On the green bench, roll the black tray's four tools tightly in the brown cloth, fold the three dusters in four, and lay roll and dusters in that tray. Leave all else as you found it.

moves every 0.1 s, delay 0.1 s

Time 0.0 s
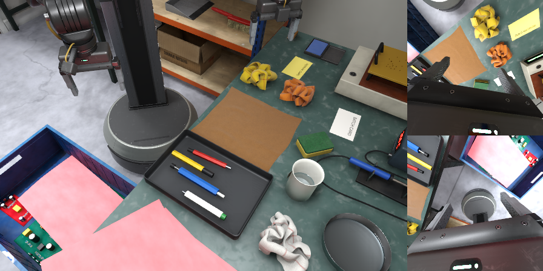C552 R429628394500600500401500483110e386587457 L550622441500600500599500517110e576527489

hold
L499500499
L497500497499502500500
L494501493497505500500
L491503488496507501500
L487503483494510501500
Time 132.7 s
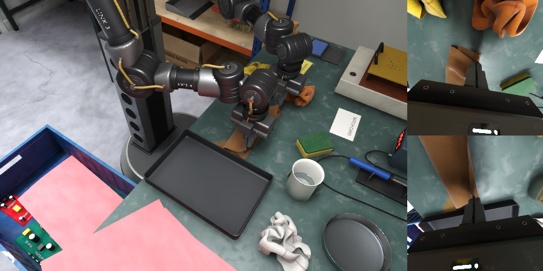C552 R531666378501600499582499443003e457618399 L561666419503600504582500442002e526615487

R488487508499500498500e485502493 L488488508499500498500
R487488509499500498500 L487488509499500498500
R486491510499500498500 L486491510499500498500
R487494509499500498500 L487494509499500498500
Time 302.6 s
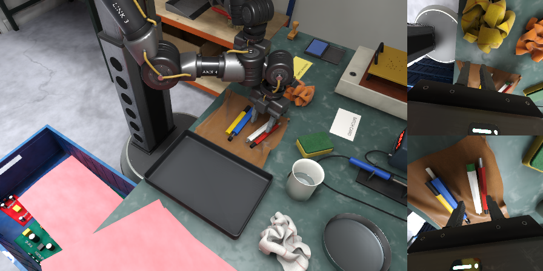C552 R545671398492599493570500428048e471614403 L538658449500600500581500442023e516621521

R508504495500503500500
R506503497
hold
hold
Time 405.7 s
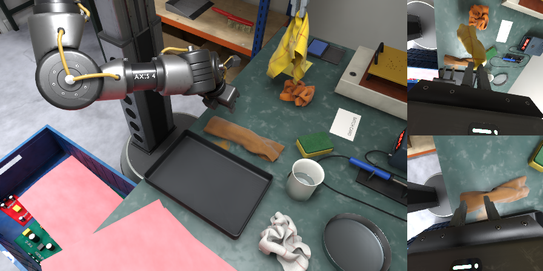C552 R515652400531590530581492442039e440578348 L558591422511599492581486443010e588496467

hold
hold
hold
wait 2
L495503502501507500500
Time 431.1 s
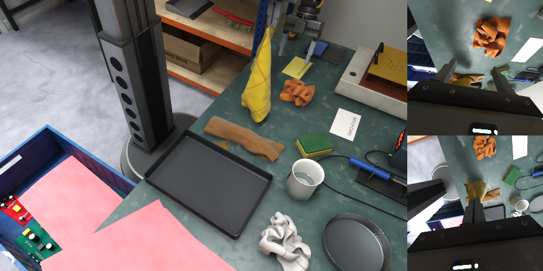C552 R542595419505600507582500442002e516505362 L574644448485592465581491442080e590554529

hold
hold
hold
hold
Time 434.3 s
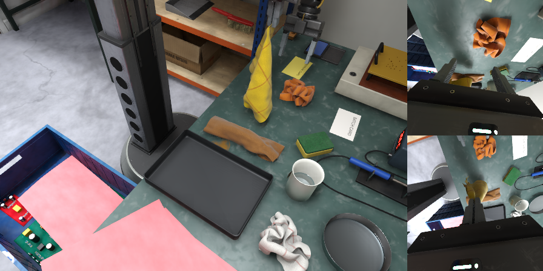C552 R542595419505600507582500442002e516505362 L574644448485592465581491442080e590554529

hold
hold
hold
hold
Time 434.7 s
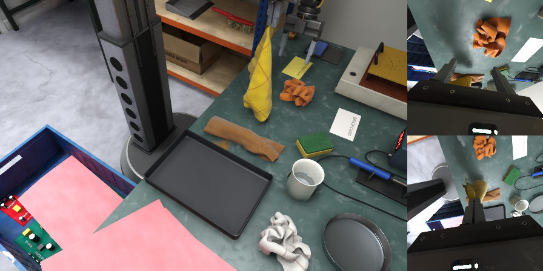C552 R542595419505600507582500442002e516505362 L574644448485592465581491442080e590554529

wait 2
L496499499499500502497
L493497497497500504500
L490497497496500505500
L489496497495501505500
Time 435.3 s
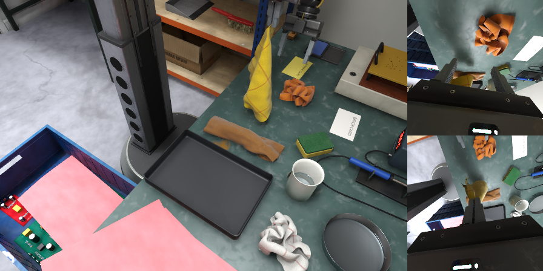C552 R542595419505600507582500442002e516505362 L571644447481590462582493443077e589555530

L487495496494501506500
L486495495493500507497
L486495495493500507500
L486495496493500507500
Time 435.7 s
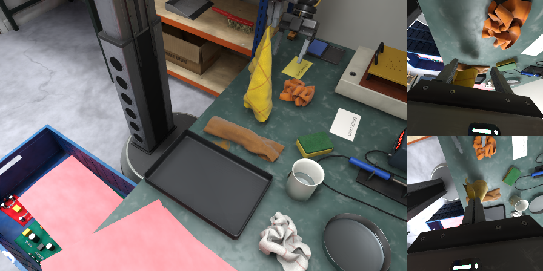C552 R542595419505600507582500442002e516505362 L565641446472584454582496442074e587556534

L486495496493500507500
L486495496494501507497
L488495496494501506500
L489495496494500506500
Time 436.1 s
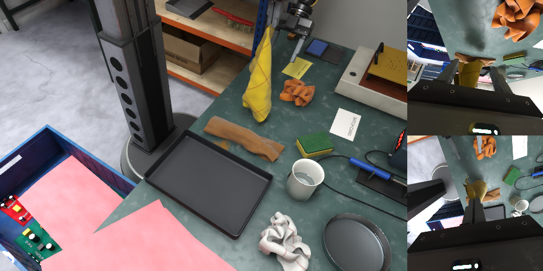C552 R542595419505600507582500442002e516505362 L560639444463576447581499442071e586558537

L490495497495500505500
L491497498496500504500
hold
L499499500499500501500
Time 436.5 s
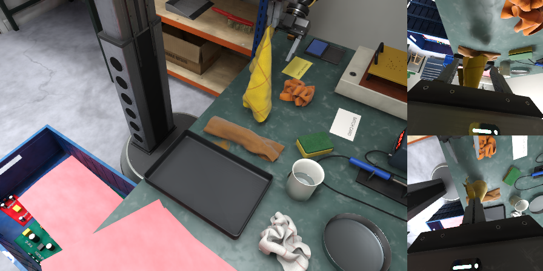C552 R542595419505600507582500442002e516505362 L556638443459571442582500442071e584560538

hold
hold
hold
L497503498498504503494
L495505496495508506500
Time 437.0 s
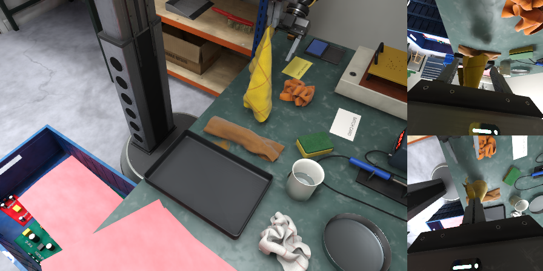C552 R542595419505600507582500442002e516505362 L556638443458570442581500442071e584560538

R500500499 L494506495494510507492
R500500499 L494506495494510506500
L494506495494510506500
L493505495494510507500
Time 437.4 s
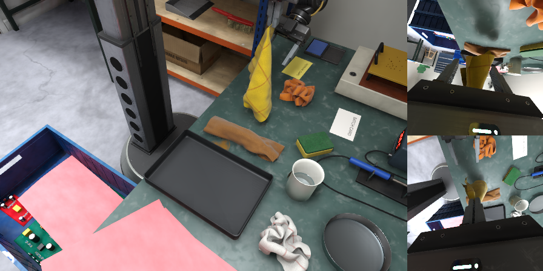C552 R542595419505600507582500442002e516505362 L554641441444560444572502430063e584562530

L493505495494510507492
L493505495494510507500
L493504494494510506492
L493504494494510506500
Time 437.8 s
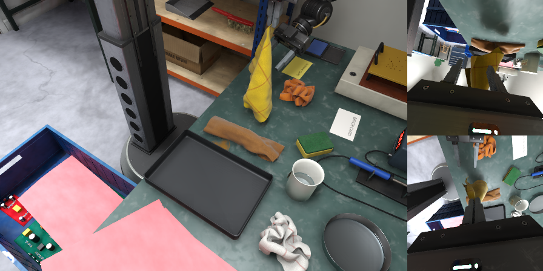C552 R542595419505600507582500442002e516505362 L551643439431550448562502421055e584564522

L493504494494510506493
L493504494495509506500
L493505494497506504500
L493505494
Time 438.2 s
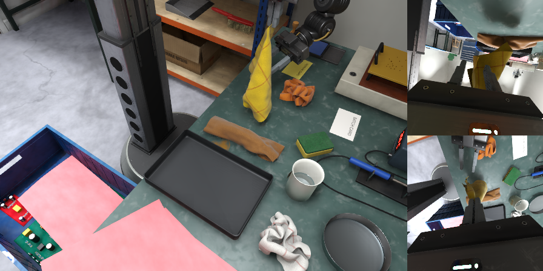C552 R542595419505600507582500442002e516505362 L548645436419538455549500413040e581566504

L491505494
L490505495
L489505495
L488505494
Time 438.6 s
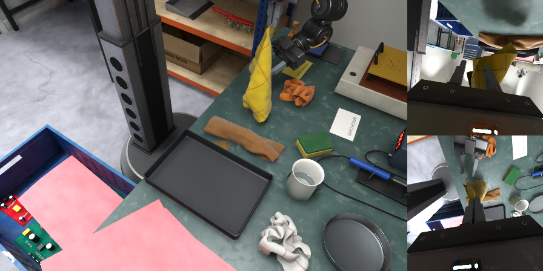C552 R542595419505600507582500442002e516505362 L545647434418537456548501412040e580567502

L487505493
L488504494
L493502497
hold
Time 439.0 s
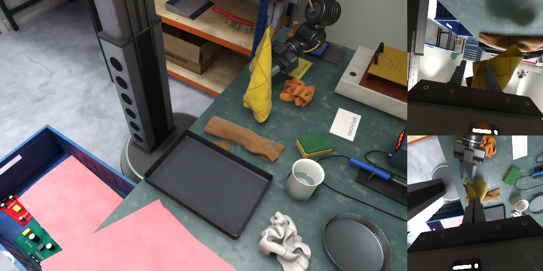C552 R542595419505600507582500442002e516505362 L539649432418537456548501412040e577570501

hold
L500500500500500500492
hold
hold
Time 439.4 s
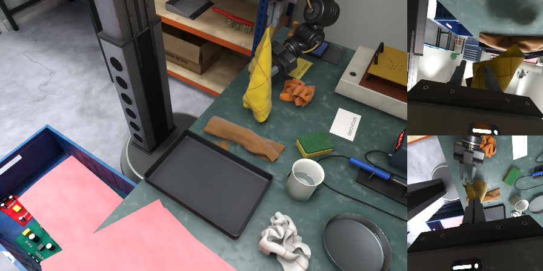C552 R542595419505600507582500442002e516505362 L539649432418537456548501412040e577570501

hold
hold
hold
L500500500500500500492
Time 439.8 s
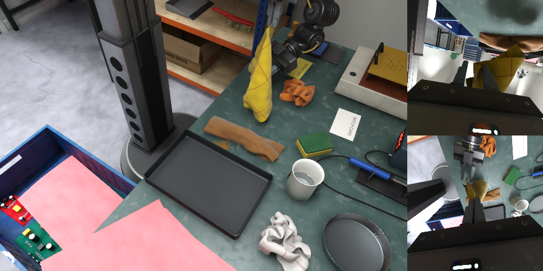C552 R542595419505600507582500442002e516505362 L539649431418537456548501412032e577570501

hold
L499500500500500500496
hold
L500499501500500500492
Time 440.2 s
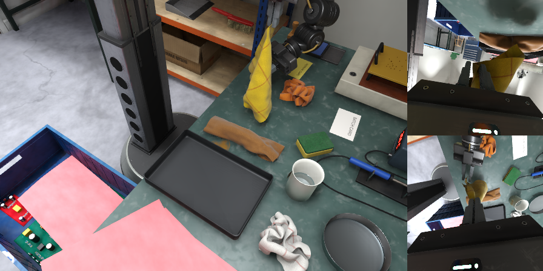C552 R542595419505600507582500442002e516505362 L539649431418537456548501412020e577570501

hold
L500500500
hold
L500500500500500500495
hold
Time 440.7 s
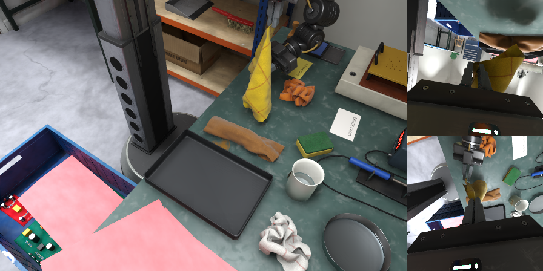C552 R542595419505600507582500442002e516505362 L539649432418537456548501412012e577570501

L500500500500500500497
hold
hold
hold
